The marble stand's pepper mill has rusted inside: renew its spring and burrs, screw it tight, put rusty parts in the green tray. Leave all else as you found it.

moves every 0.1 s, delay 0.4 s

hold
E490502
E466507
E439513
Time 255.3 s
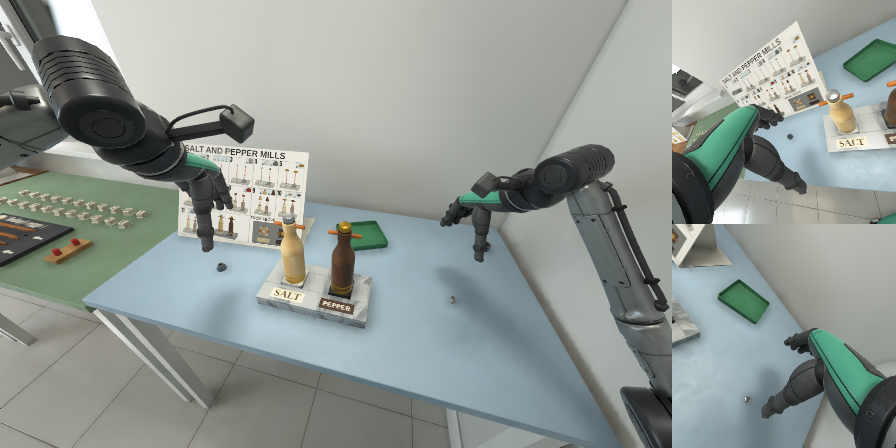C535 R568573341500600500484500599096t515488623i521606624m504606625r487607622l472604602e602581262 L450553324500600500516500401096t515512623i521394624m504394625r487393622l472396602e387536256 E491527

E423516
E432514
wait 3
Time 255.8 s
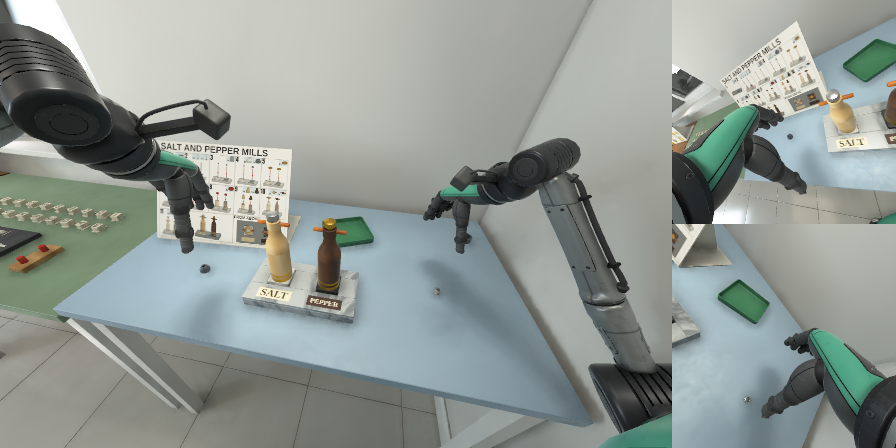C536 R556572348500600500474500597096t515488623i521606624m504606625r487607622l472604602e598581272 L441553319500600500526500403096t515512623i521394624m504394625r487393622l472396602e384535245 E485529

hold
hold
hold
hold
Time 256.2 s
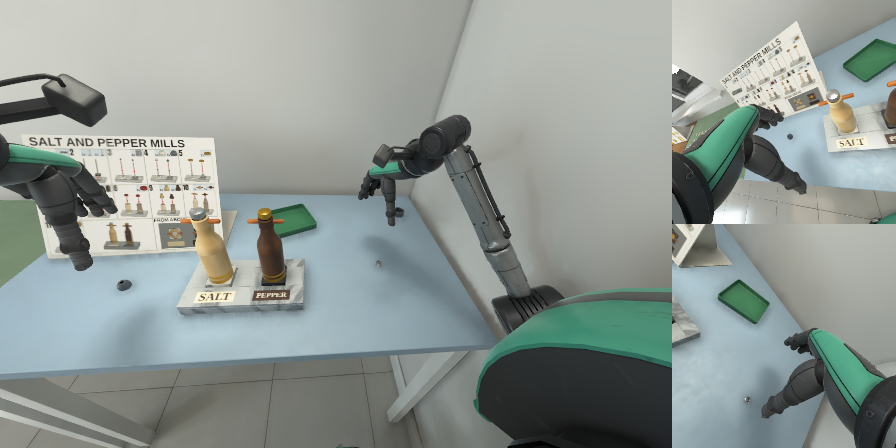C537 R527572358500600500453500588096t515488623i521606624m504606625r487607622l472604602e584580293 L420552304500600500547500412096t515512623i521394624m504394625r487393622l472396602e382534219 E472531

R500497500 L500497500
R500490499e504488499 L501490499e504505504
R501481499e507476497 L501480499501500500500e507504506
R501473499501500500500e508467496 L501473499e510500507
R501472499e507467497 L500473498e511496507
R500474499e506468498 L500475499e511495507
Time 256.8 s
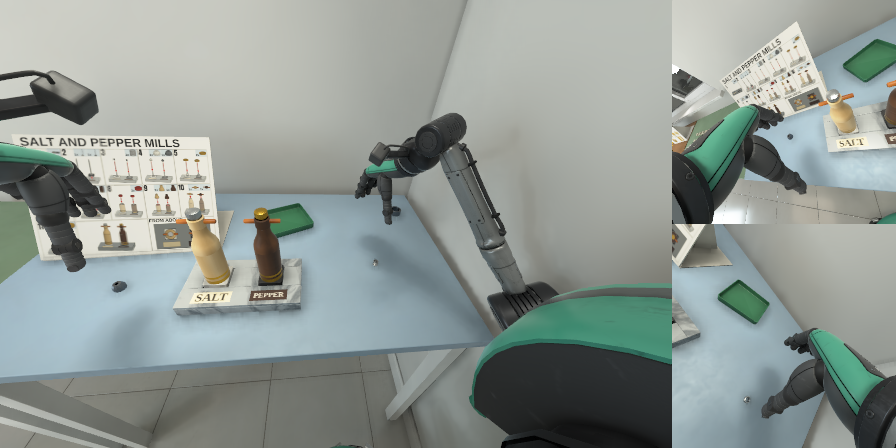C538 R526571358500600500452500588096t515488623i521606624m504606625r487607622l472604602e584580294 L420551303500600500548500412096t515512623i521394624m504394625r487393622l472396602e382534218 E471531

R500502500 L501501500e499499500
hold
hold
hold
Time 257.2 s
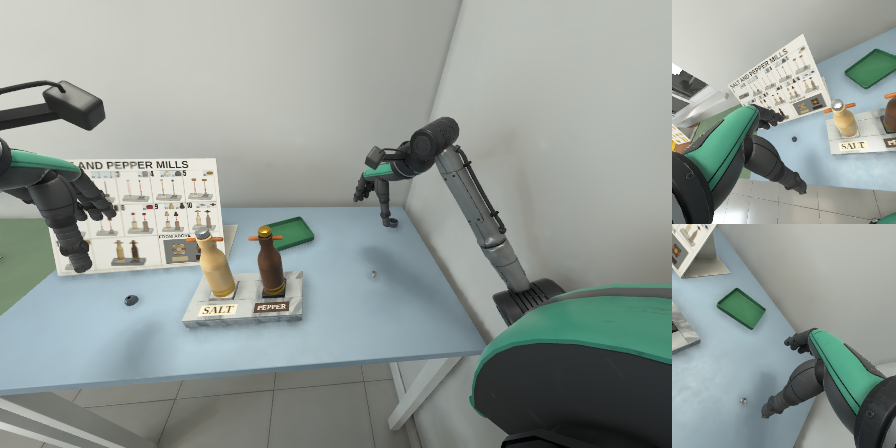C536 R524571361499600501452499588096t515488623i521606624m504606625r487607622l472604602e585578297 L418552306500600501548500412096t515512623i521394624m504394625r487393622l472396602e384544225 E471531

R501499499
hold
B503502499
B509507497
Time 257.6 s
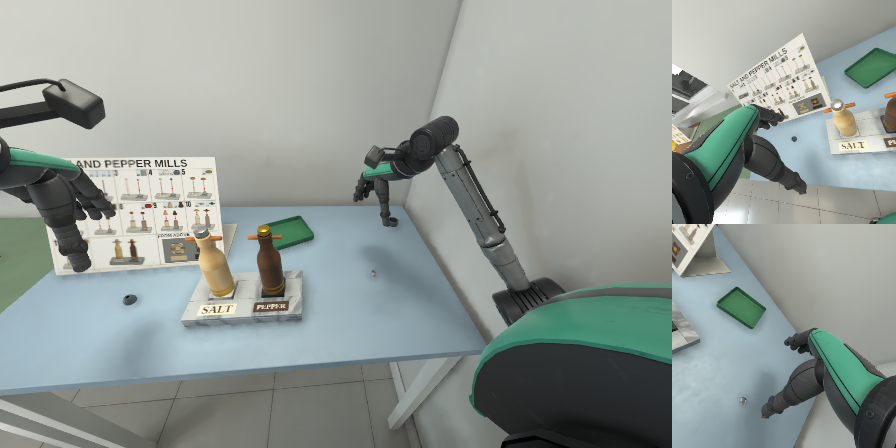C536 R524571361500600500452500588096t515488623i521606624m504606625r487607622l472604602e585578297 L418551306500600501548501412096t515512623i521394624m504394625r487393622l472396602e384543224 E471531

B517513493
B524519490
B531523488
B535527486
B539529484
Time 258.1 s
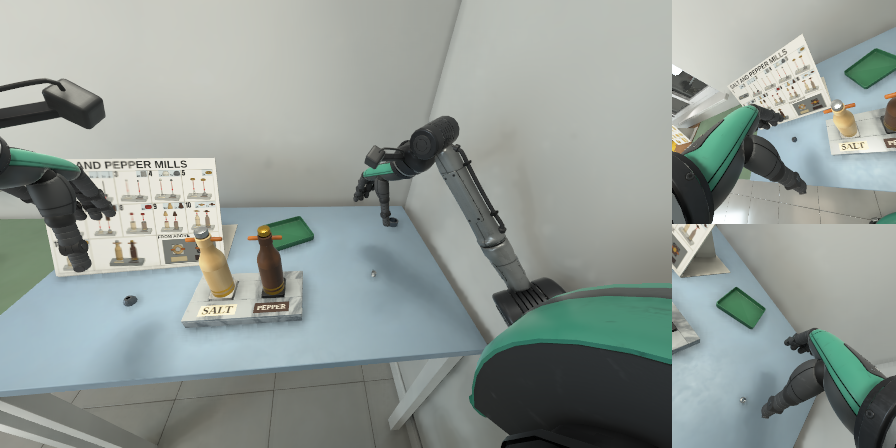C536 R524571361499600500452499588096t515488623i521606624m504606625r487607622l472604602e583578297 L418550306499600501548501412096t515512623i521394624m504394625r487393622l472396602e383543225 E471531

B540531483
B541530484
B538529484
B535526486
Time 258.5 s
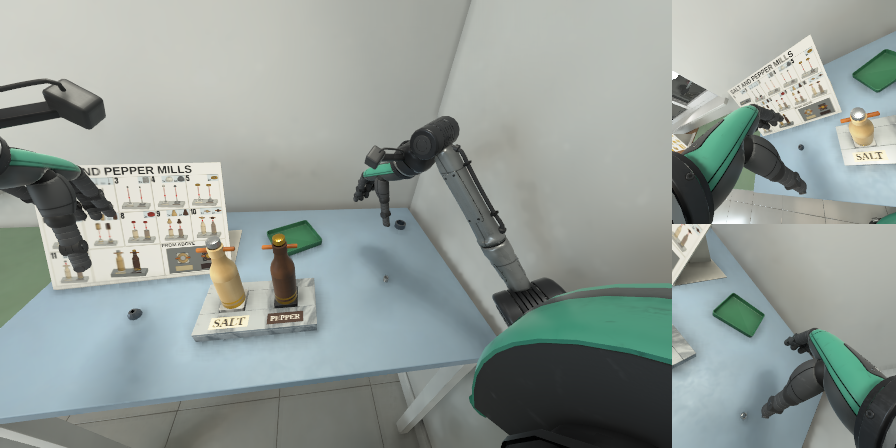C536 R524571361500600500452499588096t515488623i521606624m504606625r487607622l472604602e585578297 L418551306500600501548501412096t515512623i521394624m504394625r487393622l472396602e384543224 E471531

B530523488
B524518491
B516512493
B507506496
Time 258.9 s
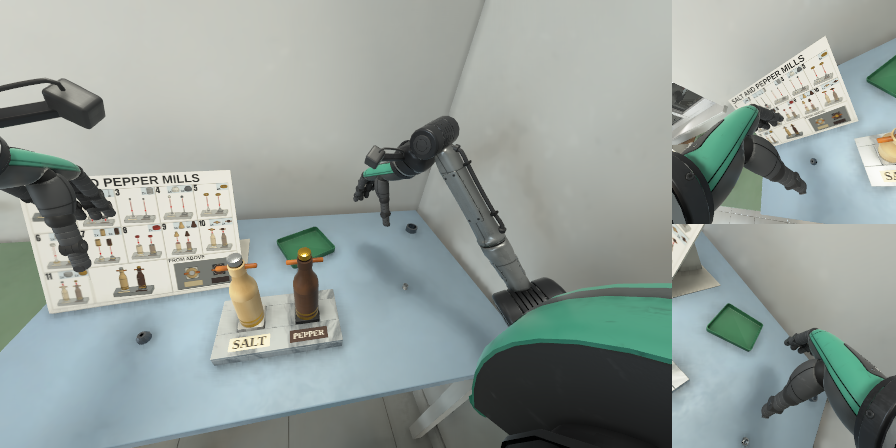C536 R524571361500600500452500588096t515488623i521606624m504606625r487607622l472604602e585578297 L418551306500600501548501412096t515512623i521394624m504394625r487393622l472396602e384543224 E471531

hold
hold
hold
hold
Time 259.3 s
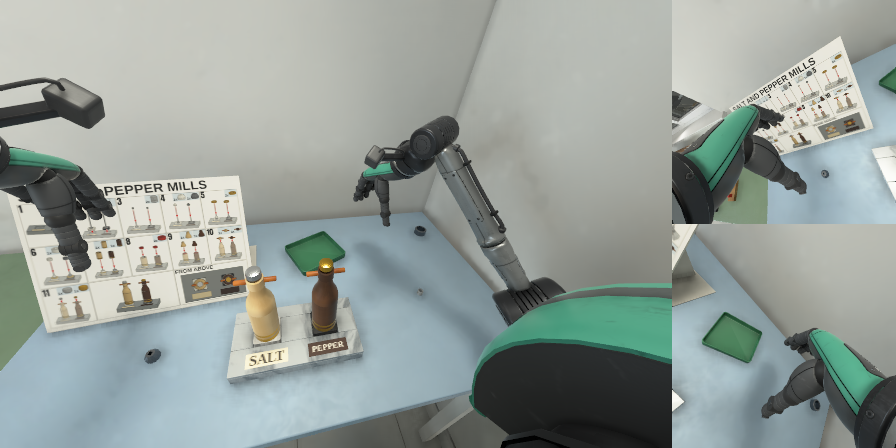C536 R524571361500600500452500588096t515488623i521606624m504606625r487607622l472604602e585578297 L418551306500600501548501412096t515512623i521394624m504394625r487393622l472396602e385543224 E471531

hold
hold
hold
hold
